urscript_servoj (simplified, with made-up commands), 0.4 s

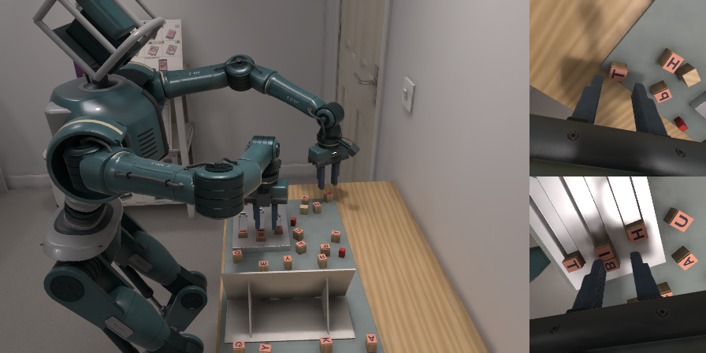R joints 94 34 -103 111 -90 79 -5, 405 -106 69, 0 0 -100, 99 -15 0, 31. L joints 99 8 -120 53 -65 73 -24, 595 88 69, 1 0 -100, -89 -45 -1, 36. Torso joints 343. Base. Camera 373 -1108 751, 3 88 -48, 100 -5 -3
right: servoj([1.6454, 0.5971, -1.7921, 1.9353, -1.5745, 1.3833, -0.0903])
right: rq_move(184)
left: servoj([1.7230, 0.1419, -2.0890, 0.9262, -1.1422, 1.2780, -0.4168])
left: rq_move(172)
set_torso([0.343])
set_base([0.000, 0.000, 0.0000])

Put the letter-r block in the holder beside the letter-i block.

right: servoj([1.6777, 0.6561, -1.8051, 1.6888, -1.5010, 1.3942, 0.2705])
left: servoj([1.7303, 0.1430, -2.0870, 0.9288, -1.1399, 1.2842, -0.4161])
set_torso([0.339])
set_base([0.000, 0.000, -0.0001])
